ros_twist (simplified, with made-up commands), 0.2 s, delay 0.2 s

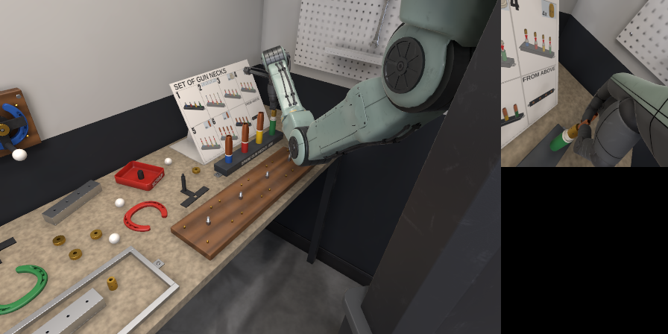R 807 43 147, 6 -2 -100, 87 -49 6, 0, tips 22 43 127, 25 67 130, 8 54 75, -14 51 68. Base. Camera -289 299 644, 81 -13 -57, -12 -99 5

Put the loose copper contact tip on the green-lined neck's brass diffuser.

twist: {linear: {x: 0.002, y: 0.000, z: 0.001}, angular: {x: 0.00, y: 0.00, z: -0.09}}
gripper: {position: 0.000}
thumb: {thumb_x: 0.000, thumb_y: 0.000, thumb_z: 0.000}
index: {index_x: 0.000, index_y: 0.000, index_z: 0.000}
middle: {middle_x: 0.000, middle_y: 0.000, middle_z: 0.000}
ring: {ring_x: 0.000, ring_y: 0.000, ring_z: 0.000}
cmd_vel: {linear: {x: 0.000, y: 0.000}, angular: {z: 0.00}}
